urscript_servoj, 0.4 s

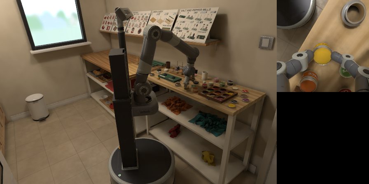R joints -5 8 16 117 -13 69 -63, 443 169 43, -10 9 -99, 49 87 3, 33, tips 0 -30 174, 30 113 166, 0 26 177, -30 113 166. Torso joints 567. Base. Camera 3 -1243 675, 2 91 -42, 100 -5 -8
servoj([-0.0820, 0.1390, 0.2726, 2.0497, -0.2321, 1.2045, -1.0936])
rq_move(199)
set_thumb([0.000, -0.030, 0.174])
set_index([0.030, 0.113, 0.166])
set_middle([0.000, 0.026, 0.177])
set_ring([-0.030, 0.113, 0.166])
set_torso([0.567])
set_base([0.000, 0.000, 0.0000])

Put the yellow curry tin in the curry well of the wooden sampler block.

servoj([-0.0629, 0.1166, 0.2589, 1.9579, -0.2859, 1.3332, -1.1575])
rq_move(224)
set_thumb([0.000, -0.011, 0.169])
set_index([0.030, 0.100, 0.174])
set_middle([0.000, -0.002, 0.166])
set_ring([-0.030, 0.100, 0.174])
set_base([0.000, 0.000, 0.0003])
